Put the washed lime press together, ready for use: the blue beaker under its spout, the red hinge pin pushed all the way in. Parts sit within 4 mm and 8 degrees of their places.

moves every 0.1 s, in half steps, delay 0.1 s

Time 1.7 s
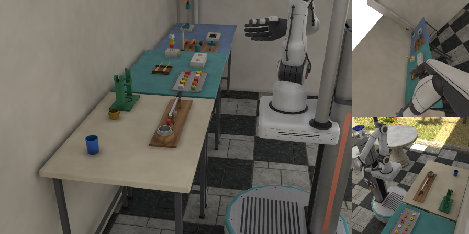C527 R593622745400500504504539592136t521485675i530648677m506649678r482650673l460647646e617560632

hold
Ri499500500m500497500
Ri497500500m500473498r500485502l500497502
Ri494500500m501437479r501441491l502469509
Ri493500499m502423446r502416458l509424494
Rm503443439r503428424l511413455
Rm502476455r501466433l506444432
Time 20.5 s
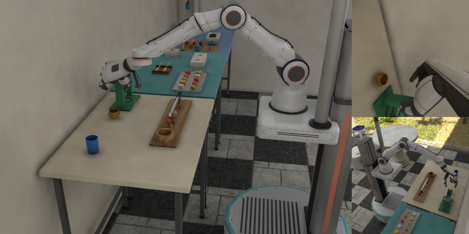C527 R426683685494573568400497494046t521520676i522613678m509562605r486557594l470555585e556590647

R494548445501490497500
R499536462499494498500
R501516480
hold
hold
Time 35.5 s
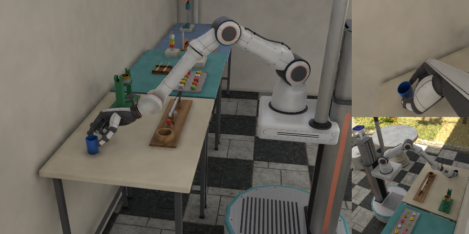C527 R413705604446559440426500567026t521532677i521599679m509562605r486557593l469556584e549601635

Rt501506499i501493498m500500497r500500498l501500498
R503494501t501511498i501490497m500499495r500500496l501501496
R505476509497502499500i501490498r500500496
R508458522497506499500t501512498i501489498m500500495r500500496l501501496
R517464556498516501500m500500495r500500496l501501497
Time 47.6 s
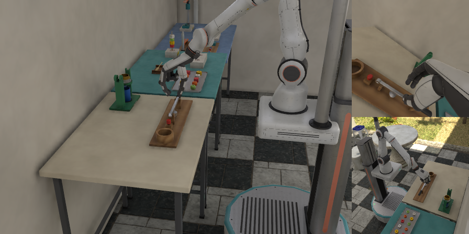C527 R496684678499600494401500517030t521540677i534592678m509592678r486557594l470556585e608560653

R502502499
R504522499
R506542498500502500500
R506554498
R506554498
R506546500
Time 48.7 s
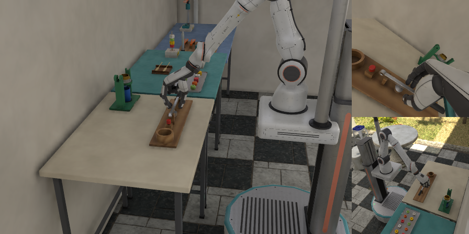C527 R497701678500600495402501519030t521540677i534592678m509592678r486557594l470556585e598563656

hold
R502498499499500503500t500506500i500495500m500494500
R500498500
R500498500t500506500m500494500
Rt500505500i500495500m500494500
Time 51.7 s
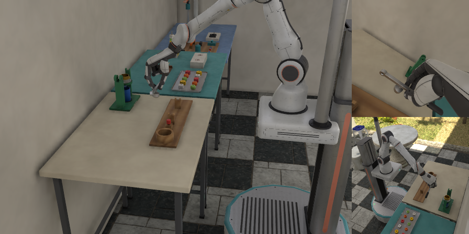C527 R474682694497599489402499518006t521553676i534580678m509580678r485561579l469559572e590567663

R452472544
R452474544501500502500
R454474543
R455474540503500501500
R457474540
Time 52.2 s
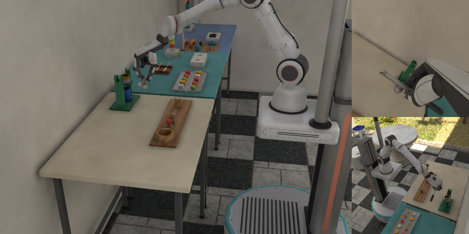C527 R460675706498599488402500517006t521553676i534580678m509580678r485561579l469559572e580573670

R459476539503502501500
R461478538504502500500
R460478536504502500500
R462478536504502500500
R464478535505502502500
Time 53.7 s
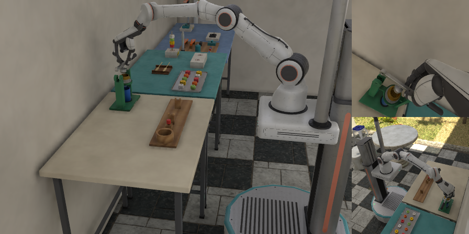C527 R433665733497600496403498524006t522553676i534580678m509580678r485561579l469559572e559599683

hold
hold
R504498499504498499500
R505498496506496498500
R505496496506496498500
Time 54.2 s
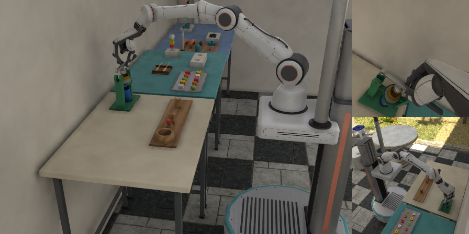C527 R433666734497600498403498523006t522553676i534580678m509580678r485561579l469559572e559599683

R505496496504496499500
hold
hold
hold
R504500499
R504506499t504529489m498482491
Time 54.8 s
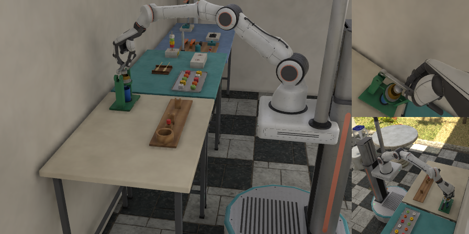C527 R433666733499600500402499521006t522553676i534580678m509580678r485561579l469559572e559598682

R504506499
R502506499
R502506499
R504508499
R504504499
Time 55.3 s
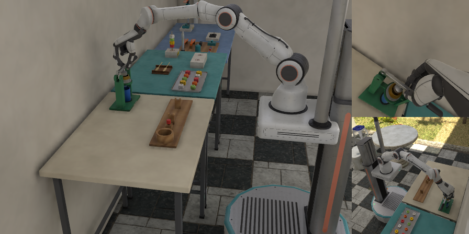C527 R434669733499600500402499521006t522553677i534580678m508579678r485561579l469559572e559599682

hold
hold
R501498497
R501498497502500499500
hold
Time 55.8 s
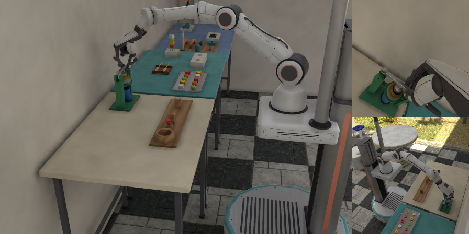C527 R434670733499600500402499521006t522552677i534580678m508579678r485561579l469559572e559598682

R504496499
R506498500
R506498500
R508498499
hold
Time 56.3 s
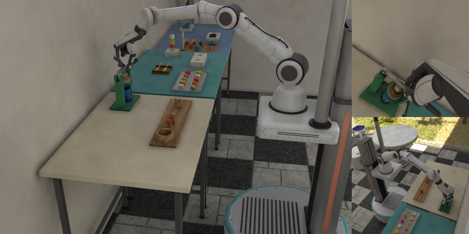C527 R434670733499600500402499521006t522552677i534580678m508579678r485561579l469559572e559598682

Rt502530489
hold
hold
R499498498504496499500
R496500500506492498500
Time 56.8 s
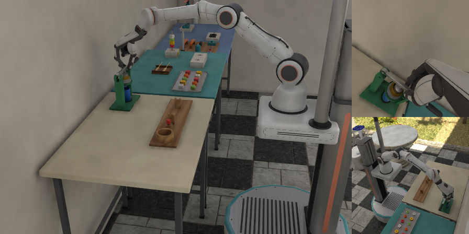C527 R435670733499600501402499521006t522552677i534580678m508579678r485561579l469559572e560597682

R494506500503492497500
R496510500501496497500
R499514498502498499500
R502514499
hold
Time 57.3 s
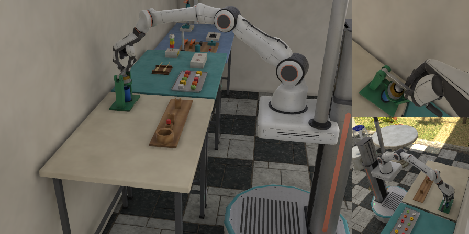C527 R433674733501600503401500516006t522552677i534580678m508579678r485561579l469559572e557601683

R502500499
hold
hold
R502500499t500515495i499493498m500492496
Rt499500500i500499500m500499500
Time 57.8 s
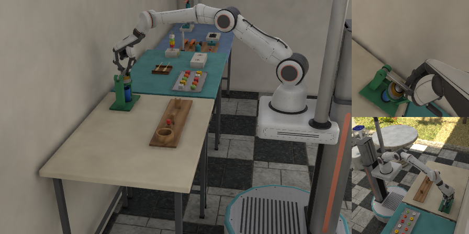C527 R433675733501600503401500516006t522552677i534580678m508579678r485561579l469559572e557601683

Rt500499500i500501500m500501500
Rt500499500i500502500m500502500
Rt500499499m500502499
Rt500498500i500503500m500503500
Rt500492500i500508500m500508500r500498505l501498504
Rt500492500i500509500m500509500l500498504
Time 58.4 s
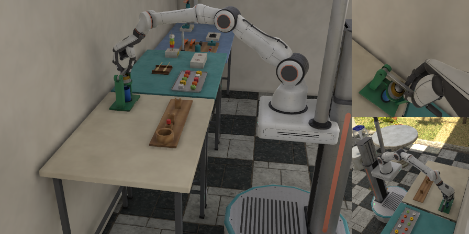C527 R433675733501600503401500516012t522549677i534583678m508582678r485561579l469559572e557601683

Ri500506500r500498510l501497508
Rr500498507l500499505
R504492499t499500500r500500505l501500505
R505472496r500500503l501500502
R507450489500496500500r500500503l501500502
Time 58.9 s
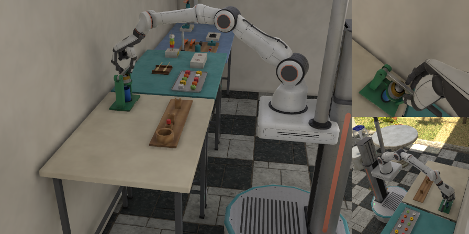C527 R433675733501600503401500516029t522541677i534591678m508591678r486558590l469557580e557601683

R517436466502486499500l500500502
R530438444503476497500r500499502l500500502
R540440429505472496500
R544450424503470497500r500500501l501499501
R547466420503468497500r500500501l501499501
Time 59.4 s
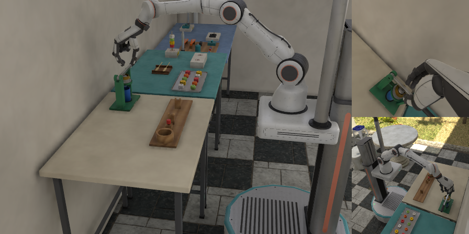C527 R439660723501600507400501500028t521542677i534591678m508591678r486557593l469556583e564590677

R549482420502466495500
R551498414500466494500
R551514414499466492500
R553528414499464492500
R554536416496462491500
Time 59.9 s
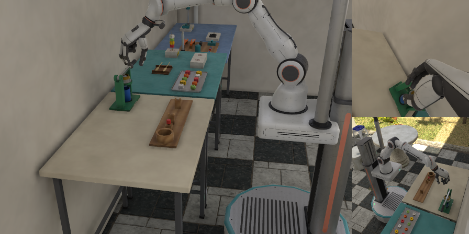C527 R452657700502599510405505470028t521542677i534591678m508591678r486557594l470555584e574577669

R554540416495464491500
R554542416495464493500
R556542415493464494500
R555542419494466496500
R555544419492466496500
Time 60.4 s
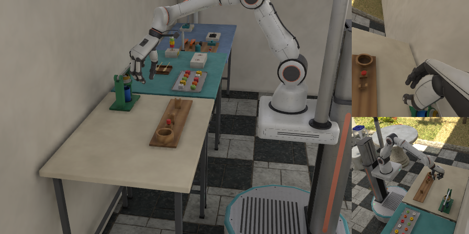C527 R466667677503600509421508439028t521542677i534591678m508591678r486557594l470555584e580572663

R556544417492464496500
R555542419493464498500
R557540419491466499500
R556536421489468500500
R552534429490470502500
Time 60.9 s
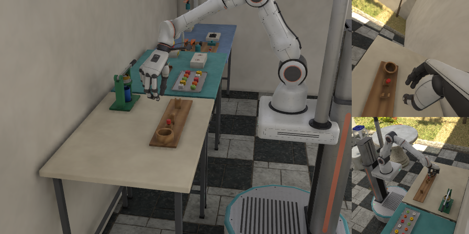C527 R481679655501600505445505416028t521542677i534591678m508591678r486557594l470555584e583569658

R542524446492476501500
R529514463496484500500
R515506484
R507502495497498499500
hold
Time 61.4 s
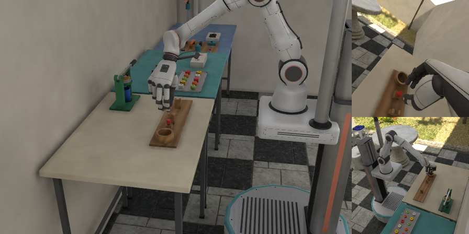C527 R490685642499600501462500407028t521542677i534591678m508591678r486557594l470555584e584568656

hold
R503520501t500497500i500503500m501503500
R504544500t500496500i500504500m501504500
R506556500
R506554500m500502500
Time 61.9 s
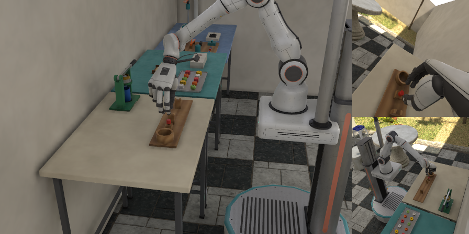C527 R490690642500600500462500407033t521539677i534593678m509593678r486557594l470555584e582570656

R504546500
R503536501
R502518499
R504504499501500502500
hold
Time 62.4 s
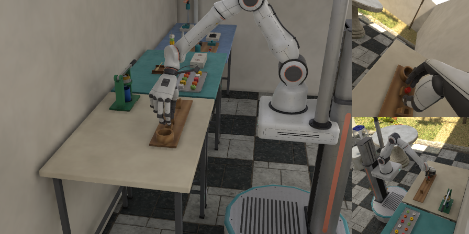C527 R490701642500600500462500407036t521538677i534595678m509595678r486557594l470555584e576573658

hold
R501500502t501504500i500497500m500498500
R499500503t501510500i500491500m500492500
Rt500513500i500488500m500488500
Rt500511500i500488500m500488500
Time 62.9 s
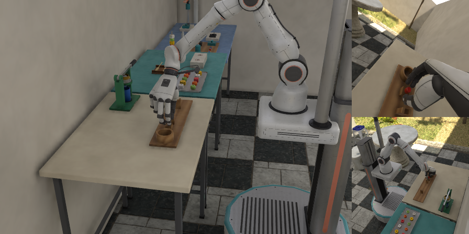C527 R490701642500600500462500407029t521542677i534592678m509593678r486557594l470555584e576573657

Rt500505498i499497499m500498499r500500499
Rt501514495i498494497m499495497r500501497l501501497
Rt503526490i497489496m499490495r500500496l501501496
Rt503529489i498485495m499486494r500500496
Rt503528489i498485495r500500496l501501496
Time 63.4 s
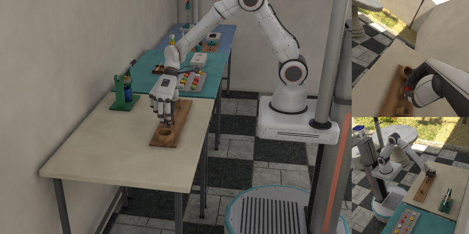C527 R490701642500600500462500407010t521553675i533583677m509584677r486557591l470556582e576573658

Rt503528489i497484494m499486494r500500496
Rr500501496l501501497
Rr500501496l500501497
R503494501t503526489m500488494r500501496l500501497
R503474501t503525490i497485494m500489495r500501496l500501497
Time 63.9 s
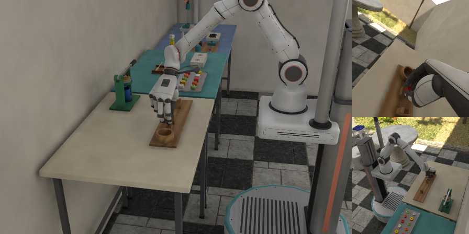C527 R490701642500600500462500407007t521554675i534583678m508582677r486558586l470558577e576573658

R503452501
R503442507508498504500t502524491r499501497l500501497
R502444516515494507500
R501458525525492510500i497486495r499502498
R499470530530490512500
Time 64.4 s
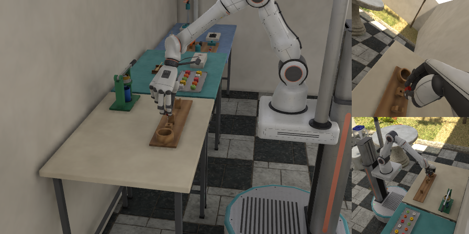C527 R490690644496600505464504407007t521554675i534582678m508582677r486559580l469559573e584568656

R497474531532488516500
R495470532532488518500t502523491r500502499
R492464531532488518500m500490495
R488460530530488518500t502522492
R486460531530488518500
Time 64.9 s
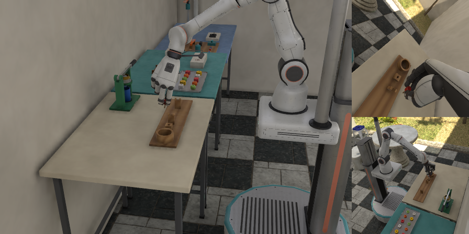C527 R488682654480592533471527408007t521554675i534582678m508582677r486561579l469560572e594563651

R486464535530490518500
R486470537530490518500
R485478540530488518500
R484484542532488516500
R483492545532486516500
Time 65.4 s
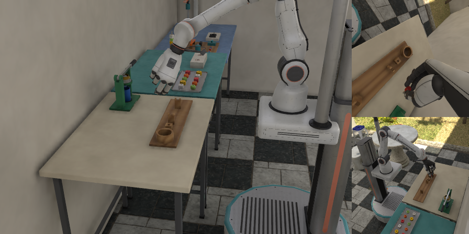C527 R482672665460574554474547416008t521554675i534582678m508582677r486561579l469560572e603561649

R480496544532484516500
R482500543531484514500
R479502542531482514500
R475504541529482515500
R472504545527480515500
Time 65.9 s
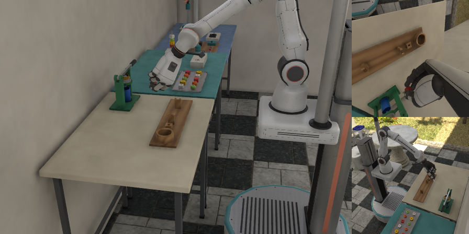C527 R475670677442550565478567429008t521554675i534582678m508582677r486561579l469560572e603561649

R473506547527478515500
R473508547525476516500
R473510547523474515500
R472512545520472514500
R471512541518470513500
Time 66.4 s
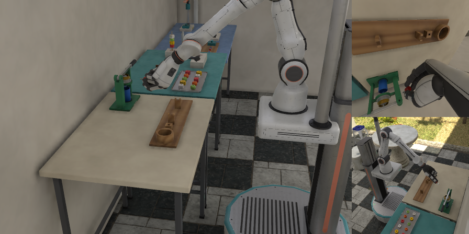C527 R465670689424525560480579443008t521554675i534582678m508582677r486561579l469560572e597563652

R471510537515470511500
R471510537513470512500
R475512537511468511500
R480514537510466509500
R480516533507468506500
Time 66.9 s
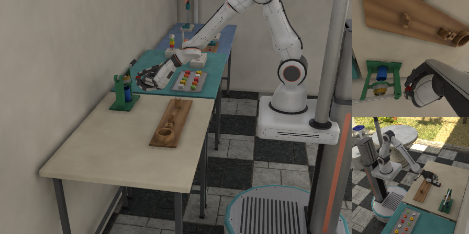C527 R455672698408508537487585449008t521554675i534582678m508582677r486561579l469560572e588567660

R477518530504474505500
R474514521503484501500
R474506512502494499500
R484498504
hold
